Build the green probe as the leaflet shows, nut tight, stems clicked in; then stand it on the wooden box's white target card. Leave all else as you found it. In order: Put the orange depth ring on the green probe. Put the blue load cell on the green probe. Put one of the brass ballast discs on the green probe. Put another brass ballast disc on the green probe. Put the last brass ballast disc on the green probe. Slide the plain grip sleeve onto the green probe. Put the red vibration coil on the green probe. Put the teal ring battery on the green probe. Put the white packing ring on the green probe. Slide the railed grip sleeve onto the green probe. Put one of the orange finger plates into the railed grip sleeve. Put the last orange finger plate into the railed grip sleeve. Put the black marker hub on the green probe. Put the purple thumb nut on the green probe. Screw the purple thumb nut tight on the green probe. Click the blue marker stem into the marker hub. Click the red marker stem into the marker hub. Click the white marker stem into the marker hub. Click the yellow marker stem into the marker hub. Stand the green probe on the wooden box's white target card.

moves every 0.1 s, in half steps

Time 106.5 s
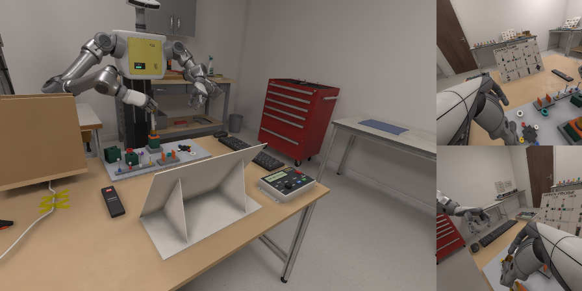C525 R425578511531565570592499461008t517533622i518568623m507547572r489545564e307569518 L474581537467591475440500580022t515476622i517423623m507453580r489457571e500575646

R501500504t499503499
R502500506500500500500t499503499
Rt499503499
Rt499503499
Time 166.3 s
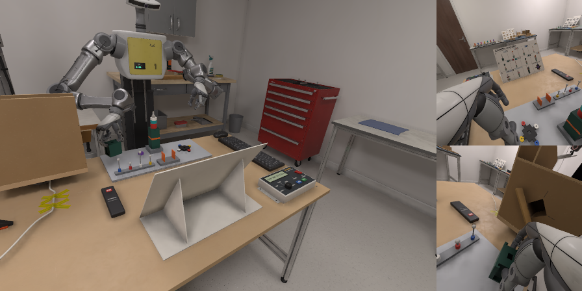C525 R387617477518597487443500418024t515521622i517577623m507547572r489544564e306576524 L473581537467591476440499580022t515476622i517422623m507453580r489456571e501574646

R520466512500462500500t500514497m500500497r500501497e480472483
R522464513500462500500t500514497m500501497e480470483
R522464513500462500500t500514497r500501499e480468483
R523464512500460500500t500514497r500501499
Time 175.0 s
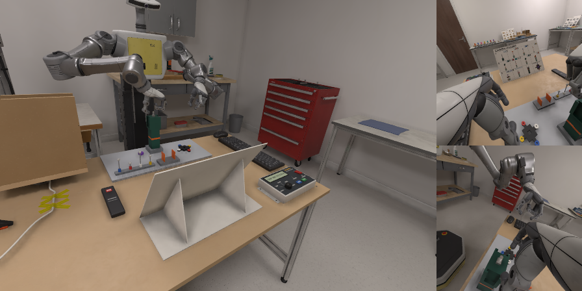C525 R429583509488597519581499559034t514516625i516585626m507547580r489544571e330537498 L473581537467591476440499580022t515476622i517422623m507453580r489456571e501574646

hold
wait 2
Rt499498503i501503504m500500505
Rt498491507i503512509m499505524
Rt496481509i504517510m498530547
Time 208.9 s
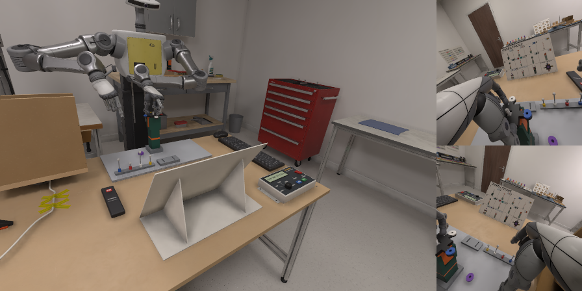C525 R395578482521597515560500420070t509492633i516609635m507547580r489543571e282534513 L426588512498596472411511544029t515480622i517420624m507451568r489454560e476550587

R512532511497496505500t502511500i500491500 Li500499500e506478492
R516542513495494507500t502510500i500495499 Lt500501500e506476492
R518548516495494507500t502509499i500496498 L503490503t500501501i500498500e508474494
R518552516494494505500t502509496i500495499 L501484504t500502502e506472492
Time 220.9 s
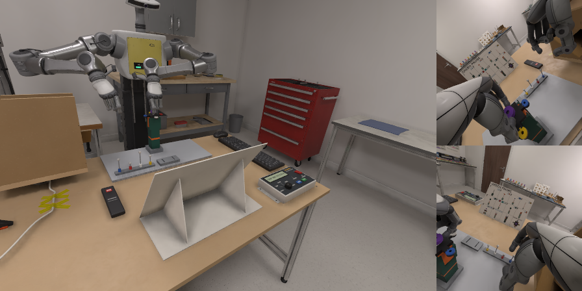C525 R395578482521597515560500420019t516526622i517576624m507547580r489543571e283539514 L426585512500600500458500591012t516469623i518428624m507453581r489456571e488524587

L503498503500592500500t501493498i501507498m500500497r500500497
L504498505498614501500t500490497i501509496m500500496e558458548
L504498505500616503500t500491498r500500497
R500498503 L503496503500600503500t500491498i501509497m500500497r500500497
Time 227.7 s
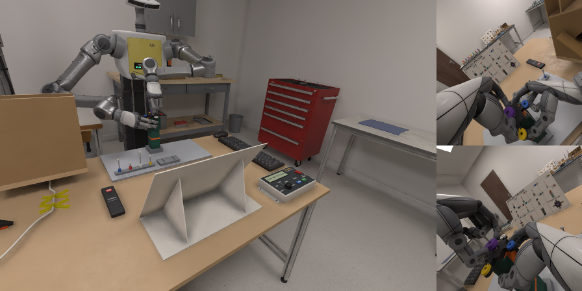C525 R425597511576531557560500420055t513515634i526587636m507587635r489543571e290580537 L425584512500600500455500589012t516469623i518429624m507453580r489457571e487530587

L503500503500546500500t500495498i500504498m500500499r500500499e531482521
L501500502500586500500t501492497i501508496m500500496r500500497
L503498503500612500500t501490497i502510496e560458546
L501498504500618503500t500491498m500500496r500500497
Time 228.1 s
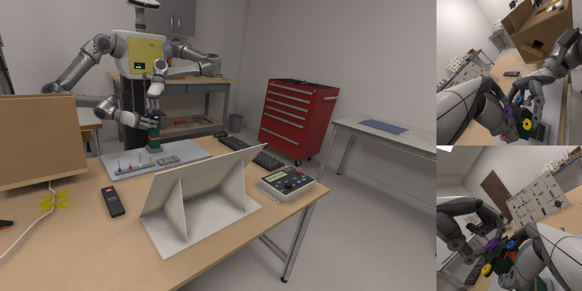C525 R425597511576531557560500420055t513515634i526587636m507587635r489543571e290579537 L425585512502600501503499600011t517468622i518430623m507453577r489457569e495525593

L503496503500608503500t500491498i501509498m500500497r500500497
L501496502500594503500t500491498m500500497r500500497e507406496
L501496502500586503500t500491498m500500497r500500497
L503496500500578503500t500491498m500500497r500499497
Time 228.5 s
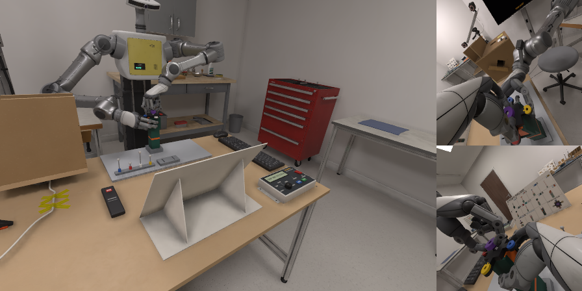C525 R425597511576531557560500420055t513515634i526587636m507587635r489543571e289580537 L426585513502600500572499569011t517468622i518430623m507453573r489456565e498508594

L502496499500574503500t500491498m500500497r500499497e482512481
L498496501501574502500t500490497m500500497r500499497e483578483
L501498504501588502500t500490497m500499497
L501498504501604502500t500491497r500499498
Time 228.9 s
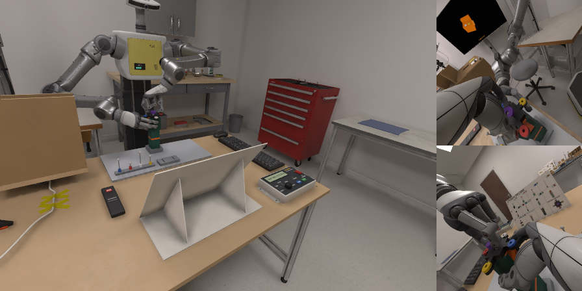C525 R425597511576531557560500420055t513515634i526587636m507587635r489543571e289580537 L426585512501600499598499519011t517468622i518430624m507452569r489455561e494516591

L497496503503616500500t500491497
L493498504503618500500t500491497m500499499r499498499
L494496505503588500500t500491497
L497496505503542500500t500491498
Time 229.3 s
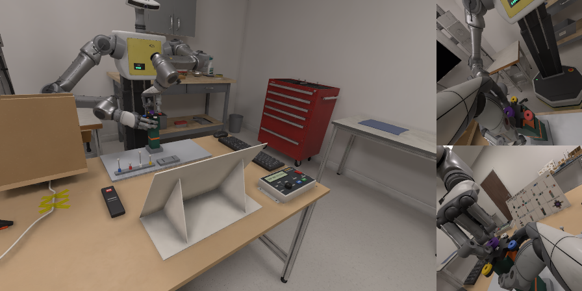C525 R425597511576531557560500420055t513515634i526587636m507587635r489543571e289580537 L425585512499600499588500453011t517468622i518430624m507451568r489453560e477522579

Lt500491498i502509496
L502498506502502499500t500491498
L501498504t500491497
Lt500491497
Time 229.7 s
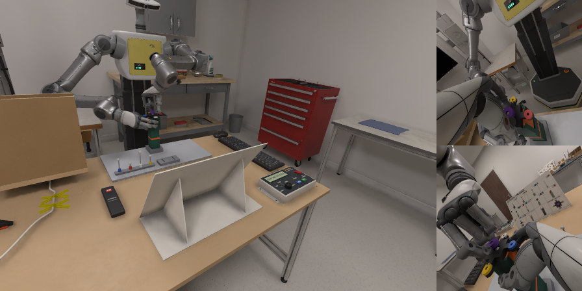C525 R425597511576531557560500420055t513515634i526587636m507587635r489543571e290580537 L426585512500600500587500451011t517468622i518430623m507451567r488453560e475522577

Lt500491497
Lt500491498
Lt500491498
L504498505t500491498
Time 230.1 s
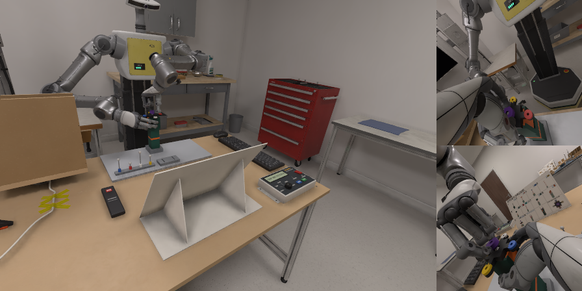C525 R425597511576531557560500420055t513515634i526587636m507587635r489543571e289580537 L426585512500600500587500451012t517468622i518430623m507451567r488453560e474522577

Lt500491497
Lt500491497
Lt500491497
Lt500491498
Rt500502500i500498500m500498500 L500498503500498500500t500494499i501506498e493492495
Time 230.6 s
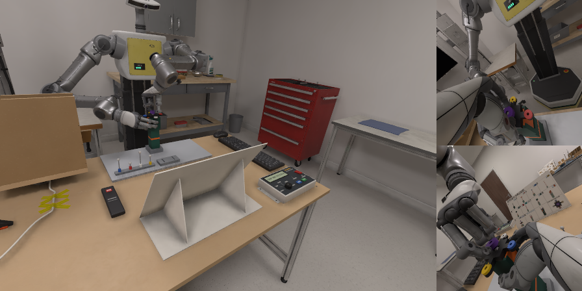C525 R425597511576531557560500420055t513515634i526587636m507587635r489543571e289580537 L426585513500600500587500451012t517468622i518430623m507451567r488453560e475522577

Rt501505500i500495500m500495500 L500498503500492500500t500498500i500502500e501494502
Ri500495500m500495500 L503498503500476500500t500501500i500499500
Rt501504500i500494500m500495500 L503500503499438498500
Rt501504500i500494500m500495500 L503500503499404498500t500501499e586490556
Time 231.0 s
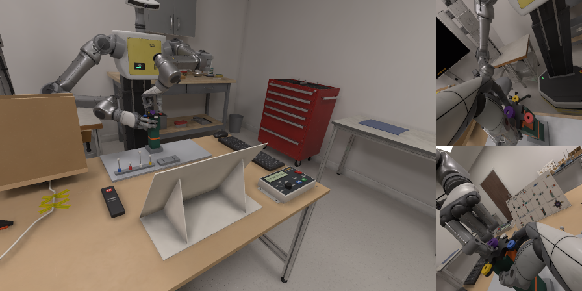C525 R425597511576531557560500420044t514520634i526580636m507581635r489543571e290580537 L426585512501600501598499479014t516470622i518429624m507451567r488453560e480521581

Ri500494500m500495500 L502498506498388501500i500499500
Rt500499500i500499500m500495500 L501496504498388501500t500503500i500497500
Rt500506499i499496499m500497499 L500496503497398503500t500502500e552436543
Rt502519496i499491497m500493497r500501498 L498498504497412503500
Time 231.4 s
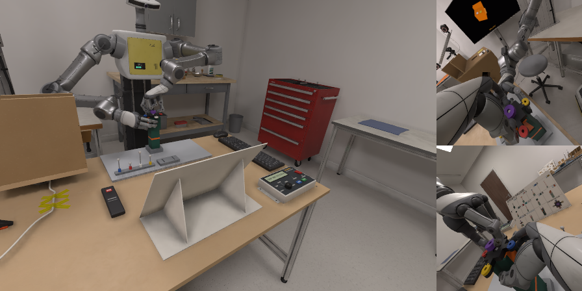C525 R425597511576531557560500420042t513519634i526578636m507578636r489543571e289579537 L427585512502600502589498545017t516472622i518426624m507451567r488453560e495512592

Rt503531492i499485496m500488495r500500497 L496498508497420503500m500500501e527508529
Rt503532491i499485496m500487495r500500497 L496502508498414501500t500501500i499500500m500501506r500502505e525588533
Rt503532491i498484496m499486495r500500497 L501500504497402500500r500501505e511608522
Rt503531491r500500497 L500498500496392501500m500500506r501501506
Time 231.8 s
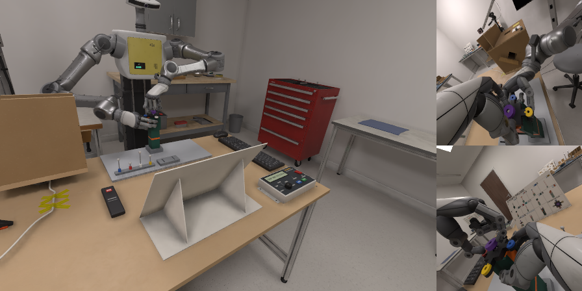C525 R425597511576531557560500420039t514522634i526577635m507577635r489544567e290579537 L426585513500600502538498592018t516473622i518425624m507452573r488454565e499521597

Rt503531491r500500497 L497498500496386498500m500501505r501501505
Rt503531491r500501497 L497496500496382498500
Rt503531491r500501497 L498498501497382497500m500501503r500501503e428544448
Rt503531491r500501497 L498498504497414497500m500500503r500501502
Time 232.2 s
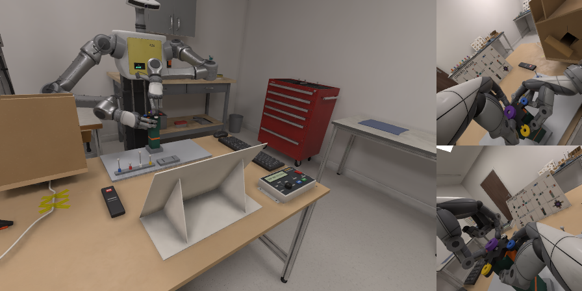C525 R425597511576531557560500420039t514522634i525577635m506577635r489545563e289580537 L426585512498600500460499592018t516473622i517426624m507453578r489456569e490534591

Rt503531491 L500498503499460496500r500501502
Rt502531491r500501498
Rt502531491 L503498503500498497500
Rt502531491r500502499
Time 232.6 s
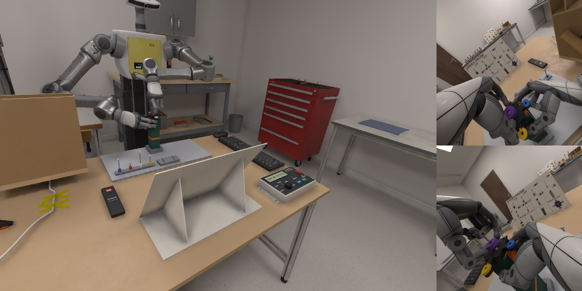C525 R425597511576531557560500420039t514522634i525577635m506577635r489546561e290579537 L426585513500600500452500587018t516473622i517426624m507453580r489457571e486535588

Rt502531491 Li500501500
Rt502531491 L500498503500502500500t500496500i500504500
Rt502531491 L500498503500504500500i501505500
Rt502531491 L500498503500508500500t501496500i501505500
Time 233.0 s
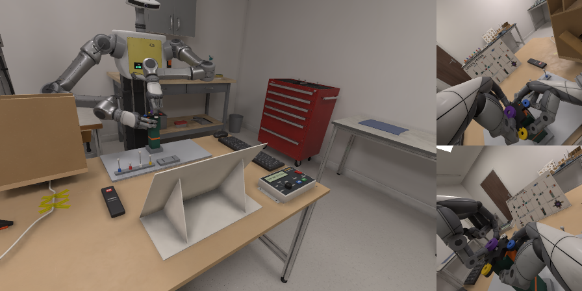C525 R425597511576531557560500420039t514522634i525577635m506577635r489547560e290579537 L426585512500600500453500588013t516470622i518429624m507453580r489457571e486535588

Rt502531491 L500498503500512500500t501496501i500501500
Rt502531491 L500498503500542500500t500498500i500503499
Rt502531491 L500498503500584500500t500495498i501507497m500500497r500499498e556470539
Rt502531491 L501498504500610500500t501492497i502511495r500500497
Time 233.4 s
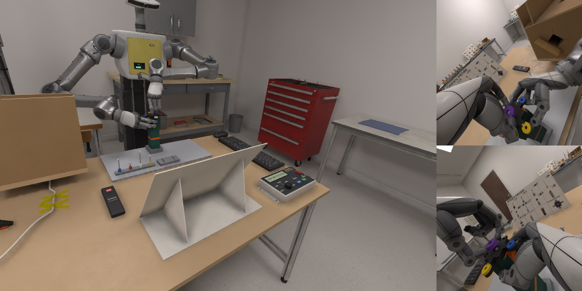C525 R425597511576531557560500420039t514522634i525577635m506577635r489547560e290580537 L426585512501600501491499600012t516469622i518430623m507453578r489456570e492532592

Rt502531491 L501498504500618503500t501492498i502510496m500500496r500500497
Rt502531491 L501498504501612504500t501491498i502510497m500500497r500500497
Rt502532491m500486496 L500496503500600503500t500491498m500500497r500500497e514412501
Rt502532491 L501496502500590503500t500492498m500500497r500500497
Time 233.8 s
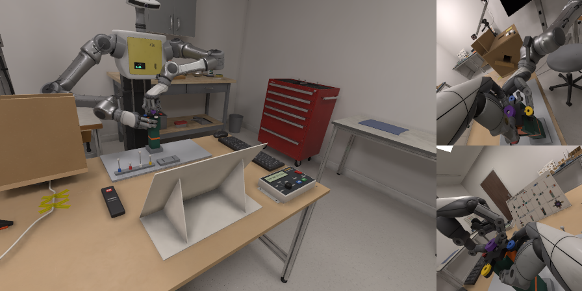C525 R425597511576531557560500420039t514522634i525577635m506577635r489547560e289579537 L426585513502600501556498583011t517468622i518430623m507453574r489456566e499519596

Rt502532491 L503496500500584503500t500492498m500500497r500499497
Rt502532491 L501498502500582503500e477502475
Rt501532490 L500496503500584503500t500492498i501510496m500500497r500499497e470560473
Rt501532490 L501496504501598502500
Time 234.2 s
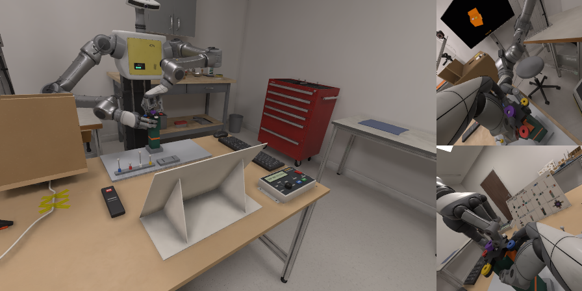C525 R425597511576531557560500420039t514522634i526577635m507577635r489547560e290580537 L426585512501600499595499531011t517468622i518430624m507453570r489455562e495516592

Rt501531490 L501496504503612500500
Rt501531491 L497498503503620500500t501492497m500499498r500499498
Rt501531491 L495498504503610500500t501492497e387502425
Rt501531491 L497496505503568500500t501492498r499498499
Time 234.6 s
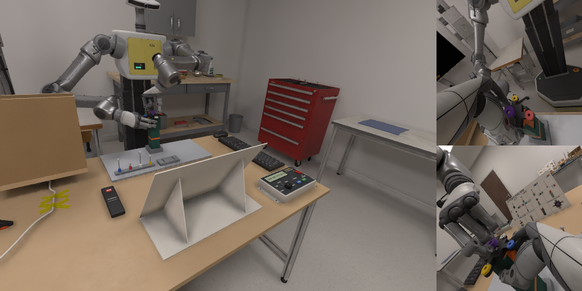C525 R425597511576531557560500420039t514522634i526577635m507577635r489547560e290580537 L426585512500600499590500456011t517468621i518430623m507452568r489454560e478522580

Rt501531491 L500496506503526500500
Rt501531491
Rt501531491 Lt501491498
Rt501531491 Lt500494499i501507498
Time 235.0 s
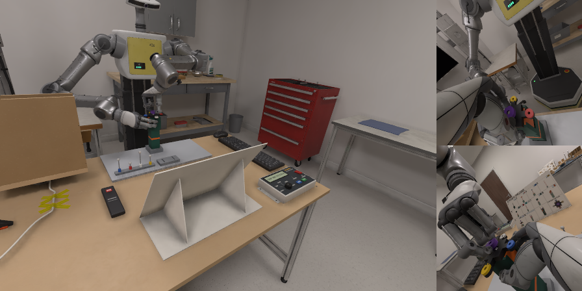C525 R425597511576531557560500420039t514522634i526577635m507577635r489547560e290580537 L426585512499600500588501452012t517469622i518430623m507452568r488453560e474522577

Rt501531491 L500496503499492498500t500498499i500502499
Rt501531491 L501498504499476498500t500501500i500499500
Rt501531491 L501498504500438500500e558494535
Rt501531491 L503498503500404500500t500501500i500499500
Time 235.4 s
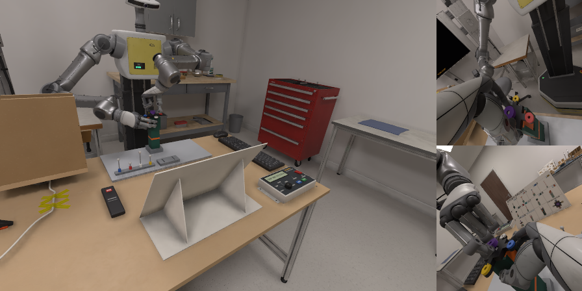C525 R425597511576531557560500420039t514522634i526577635m507577635r489547560e290580537 L426585512501600500595499470014t516470622i518429624m507452568r488453560e480521581

Rt501531491 L503498503498386501500t500501500
Rt501531491 L501498504498386501500t500502500i500498500e577454561
Rt501531491e502496493 L498496504497400503500e548424538
Rt501531491 L498496504497416503500i500498500
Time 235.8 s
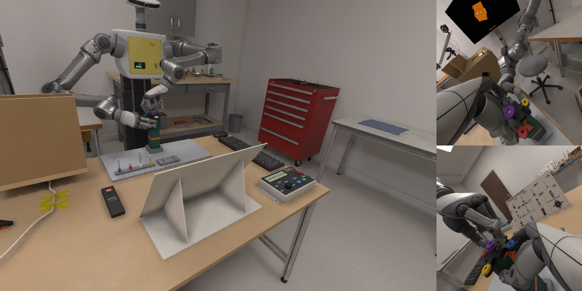C525 R425597511576531557560500420039t514522634i526577635m507577635r489547560e289578537 L426585512502600501586498551017t516472622i518427624m507452568r488453560e495511591

Rt501531491 L498500507497422503500i499499499e526494525
Rt501531491 L495498507497416503500m500501505r500502504e530588535
Rt501531491e505496496 L498500507496404501500m500502508r501503507e516628528
Rt501531491 L501496502496394501500m500502508r501503507
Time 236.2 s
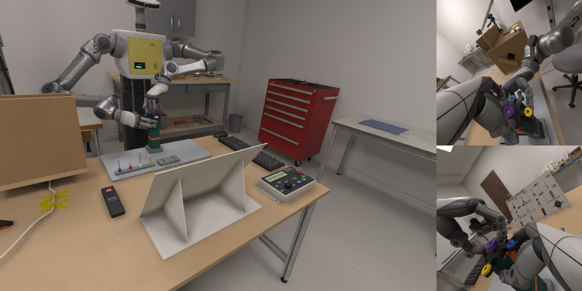C525 R425597511576531557560500420039t514522634i526577635m507577635r489547560e289579537 L426585513500600502540498591017t516473622i517425623m507454574r489456565e499520597

Rt501531491 L498498501497386500500i500500501m500500506r500501506
Rt501531491 L497496500497382500500m500499504
Rt501531491 L497498500497380497500r500500503e427550447
Rt501531491 L498498501497410497500
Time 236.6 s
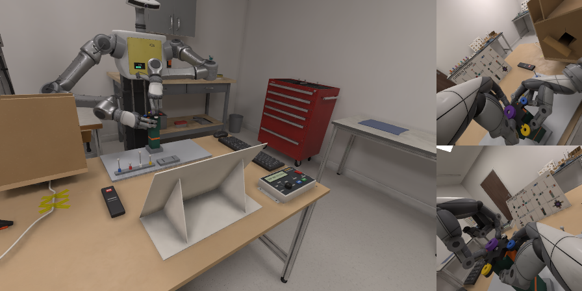C525 R425597511576531557560500420039t514522634i526577635m507577635r489547560e289579537 L426585512499600501462499592017t516472622i517425624m507453579r489456570e490534591

Rt501531491 L498496504499456496500m500500501
Rt500531491 L501498504
Rt500531491i499484497 L501498504500498497500
Rt500531491
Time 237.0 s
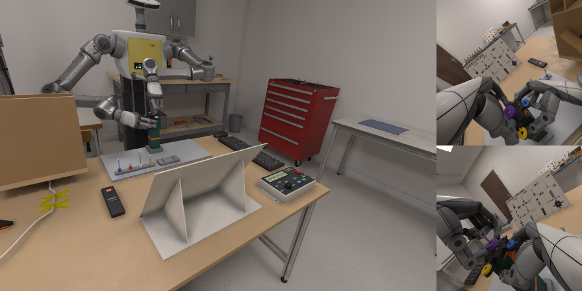C525 R425597511576531557560500420039t514522634i526577636m507578635r489547560e290579537 L426585513500600500452500588017t516472622i517425624m507453580r489456571e486536588

Rt500531491 Li500501500
Rt500531491 Lt501496500i501504500
Rt500531491 L500498503500502500500t501495500i501506500
Rt500531491 L501498502500508500500t501495500i501506500
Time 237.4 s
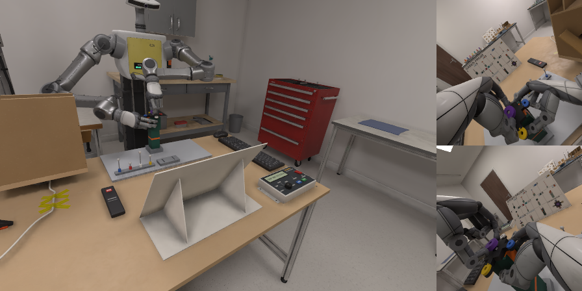C525 R425597511576531557560500420039t514522634i526577636m507578635r489547560e289579537 L426585512500600501453500588013t516470622i518429624m507453580r489456571e486536588

Rt500531491 L501498502498512501500t500499500i500501499
Rt500531491 L501498504498540501500t500496499i500505498m500500499r500500499e530484520
Rt500531491i498484496 L501500504500580500500t501492497i501508496m500500497r500500497
Rt500531491 L503498503500608500500t501491497i502510496m500500496
